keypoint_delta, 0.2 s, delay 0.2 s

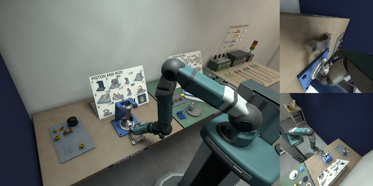R 47 804 693, -33 45 83, -88 19 -45, 20, tips 15 22 124, 15 70 125, 6 43 74. Base. Camera 856, 6 61 79, 99 -10 0

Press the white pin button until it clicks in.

R509501492502499501495501496t500500500i499502500m500500501 B500500499
